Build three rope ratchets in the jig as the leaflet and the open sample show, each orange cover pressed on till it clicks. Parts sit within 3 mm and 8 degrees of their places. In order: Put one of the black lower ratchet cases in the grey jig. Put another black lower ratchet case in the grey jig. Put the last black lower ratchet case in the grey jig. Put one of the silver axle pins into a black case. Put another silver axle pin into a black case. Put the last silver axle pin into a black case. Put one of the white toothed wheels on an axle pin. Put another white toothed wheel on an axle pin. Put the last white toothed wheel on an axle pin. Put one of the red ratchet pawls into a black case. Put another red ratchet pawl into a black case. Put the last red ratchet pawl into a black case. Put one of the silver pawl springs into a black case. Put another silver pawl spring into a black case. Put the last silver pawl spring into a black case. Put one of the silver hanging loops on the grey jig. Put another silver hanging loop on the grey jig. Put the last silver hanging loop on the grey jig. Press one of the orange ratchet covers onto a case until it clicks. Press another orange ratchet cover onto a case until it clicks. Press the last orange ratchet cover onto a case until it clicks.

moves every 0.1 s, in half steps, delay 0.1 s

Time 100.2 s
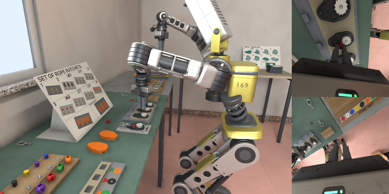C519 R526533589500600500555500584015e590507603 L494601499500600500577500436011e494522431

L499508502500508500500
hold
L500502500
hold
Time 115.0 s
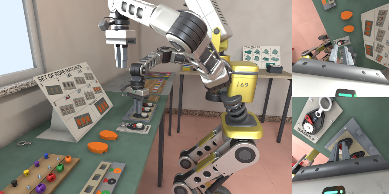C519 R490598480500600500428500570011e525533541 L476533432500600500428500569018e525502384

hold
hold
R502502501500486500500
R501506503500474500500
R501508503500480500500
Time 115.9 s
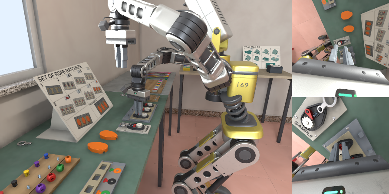C519 R490601480500600500422500562011e525534542 L476533432500600500428500569018e525502384

R500508500500510500500
R500510500
hold
hold
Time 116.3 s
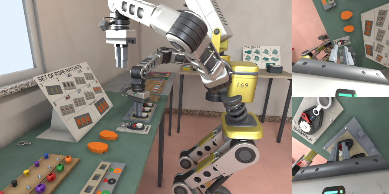C519 R490602480500600500427500568011e525534542 L476533432500600500428500569018e525502384

R502504501
R502502501
hold
R500502500
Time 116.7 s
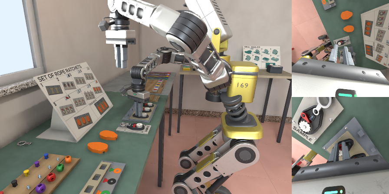C519 R490602480500600500427500568011e525534542 L476533432500600500428500569018e525502384

R500504500
R500504500
R500502500
R500502500
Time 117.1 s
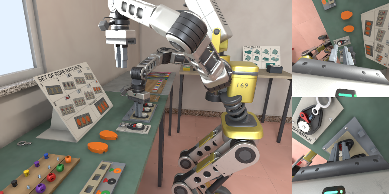C519 R490603480500600500427500568011e525534542 L476533432500600500428500569018e525502384

hold
hold
R500502500500500500510
R500502500500500500507
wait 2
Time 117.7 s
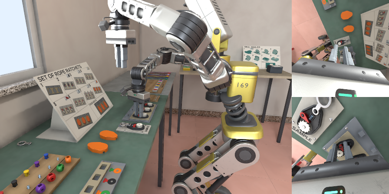C519 R490603480500600500427500568018e525534542 L476533432500600500428500569018e525502384

R500494500
R500480500
R502462508499504502500
R508448523496510503500
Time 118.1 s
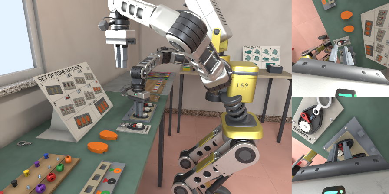C519 R490601480500600500427500568018e525533542 L476533432500600500428500569018e525502384

R516446550494522506500
R525458583492536510500
R533472605490544513500
R537484614489548515500
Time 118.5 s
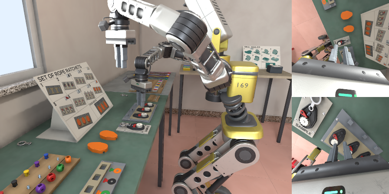C519 R493591490495600497438499579018e529526556 L476533432500600500428500569018e525502384

R538492617491550516500e569476619
R537498619494550515500e578482610
R536500616496548516500e584492600
R537504614496548516500e588500588
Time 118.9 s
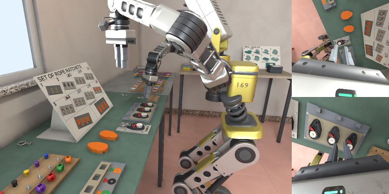C519 R501588515481598494470500595018e543521582 L476533432500600500428500569018e525502384

R534508611498546515500
R532514607501544514500
R529526596502538513500
R525538583502534513500
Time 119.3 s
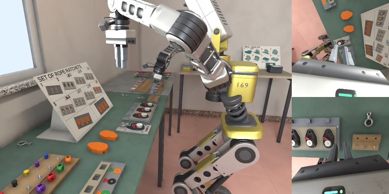C519 R508590539469595501504500600018e562523599 L476533432500600500428500569018e525502384

R518546558502524508500
R510544531501512503500
R503532511
hold
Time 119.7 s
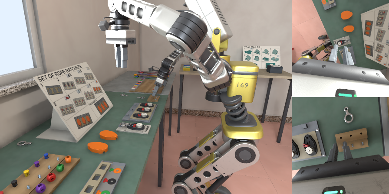C519 R512599552464593507521501598018e571529606 L476533432500600500428500569018e525502384

R500504500
hold
hold
R500510500500500500495
R502520501
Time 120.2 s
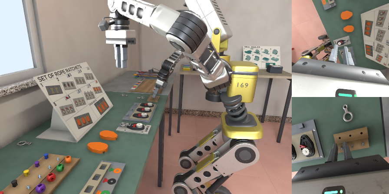C519 R512601552464593507522501598018e571531606 L476533432500600500428500569018e525502384

R503520502
R502514501e497500498
hold
hold
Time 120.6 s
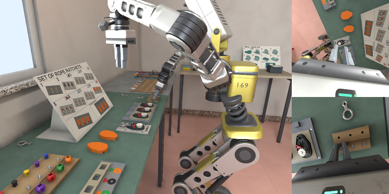C519 R513604552464593507522501598013e571532606 L476533432500600500428500569018e525502384

hold
R500500500500500500497
hold
R500500500500500500497
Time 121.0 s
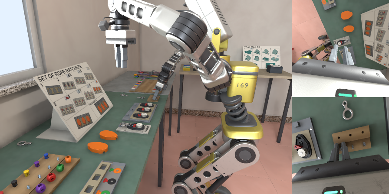C519 R513605552464593508522501598010e570531605 L476533432500600500428500569018e525502384

hold
R500498500500500500497
R500486500
R499470497
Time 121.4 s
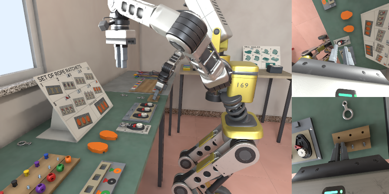C519 R513604552464593508522500598005e570531606 L476533432500600500428500569018e525502384

R497454489500500500507
R490444476
R477446443
R465456412500502500500
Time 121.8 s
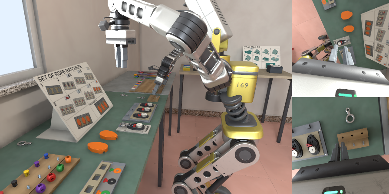C519 R511594549464593508522501598006e570527604 L476533432500600500428500569018e525502384

R456472393502504501500e394462418
R455484388e399470410
R457492389499502502500e412484407
R457498389e421496403
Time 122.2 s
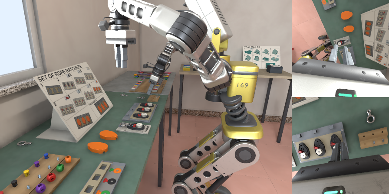C519 R502589526464593509524500597006e550520589 L476533432500600500428500569018e525502384

R457502392498502499500
R458504394500502500500
R461510401499502502500
R463514406499502502500
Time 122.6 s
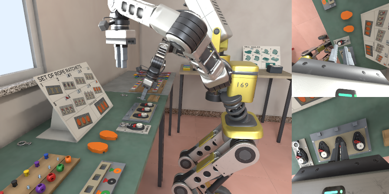C519 R493589503464593510526500597006e535520567 L476533432500600500428500569018e525502384

R466524417
R469532428
R481536455
R491534479499500502500
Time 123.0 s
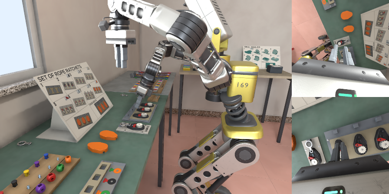C519 R487595486464593510527500596006e528525549 L476533432500600500428500569018e525502384

R497522496
hold
hold
hold
R500504500
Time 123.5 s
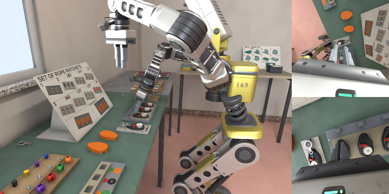C519 R486598485464593510527500596006e526528546 L476533432500600500428500569018e525502384

R501508503
R502512501500502500500
R502510501
R503508499
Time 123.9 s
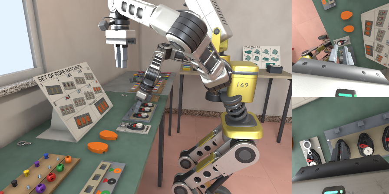C519 R486600485464593510527500596006e526528546 L476533432500600500428500569018e525502384

R503508499
R502508501
R500506500
hold
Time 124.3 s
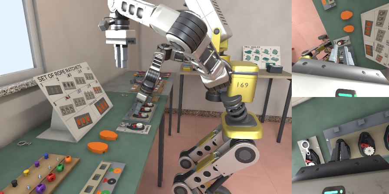C519 R487602485464593510528500596006e526529546 L476533432500600500428500569018e525502384

hold
hold
R500500500500500500510
R500500500500500500505
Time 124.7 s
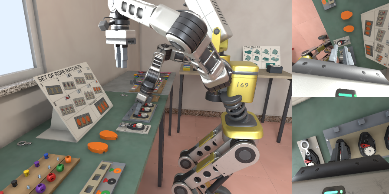C519 R487602485464593510528500596008e526529546 L476533432500600500428500569018e525502384

hold
hold
R500492500
R500478500
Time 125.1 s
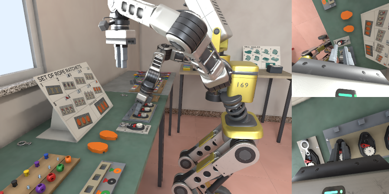C519 R487601485464593510528500596011e526529546 L476533432500600500428500569018e525502384

R504460509
R509448525
R518448554500498500500
R531460588
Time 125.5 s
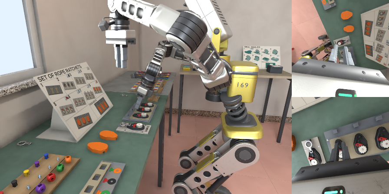C519 R488593489464593510527501596011e527525549 L476533432500600500428500569018e525502384

R539474611500498500500
R542486617e555478611
R543494620501498498500
R543496620
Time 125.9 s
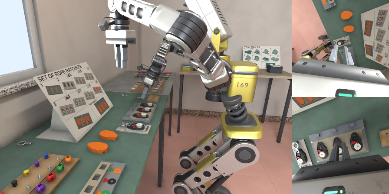C519 R496588512463593509526501597011e536519571 L476533432500600500428500569018e525502384

R543500620501498498500
R542502617
R542504617
R540506614501498498500e609520575
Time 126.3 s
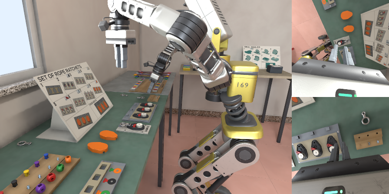C519 R505588537463593508524501597011e554520593 L476533432500600500428500569018e525502384

R538512608e610524561
R536516600
R534528592500498500500
R529540580
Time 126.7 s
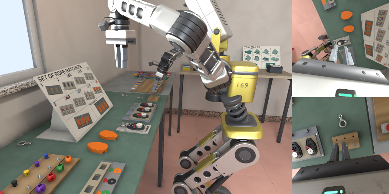C519 R513590559464593508523501597011e578526607 L476533432500600500428500569018e525502384

R521548557
R511546529
R503532511
R501514503
